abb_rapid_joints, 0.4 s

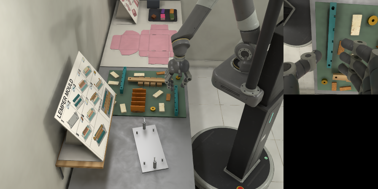R joints -11 15 38 137 -27 38 11, 304 256 152, 0 0 -100, 75 66 0, 36, tips 0 -31 176, 30 29 178, 0 29 178, -30 29 178. Torso joints 749. Base. Camera -472 1307 1269, 52 -52 -68, -72 -70 -2
MoveAbsJ [-10.7,14.9,37.9,137.1,-26.6,37.6,11.4], vmax, fine, tool0;
g_MoveTo 36.3;
Set_thumb [0.0,-30.8,176.0];
Set_index [30.3,28.8,177.7];
Set_middle [0.0,28.8,177.7];
Set_ring [-30.3,28.8,177.7];
Set_torso [749.3];
Set_base [0.0,0.0,0.0];

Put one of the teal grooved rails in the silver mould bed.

MoveAbsJ [-9.3,13.2,39.3,136.8,-25.0,39.6,9.0], vmax, fine, tool0;
g_MoveTo 36.1;
Set_thumb [0.0,-30.9,176.1];
Set_index [30.3,28.9,177.7];
Set_middle [0.0,28.9,177.7];
Set_ring [-30.3,28.9,177.7];
Set_torso [707.2];
Set_base [0.1,0.0,0.0];
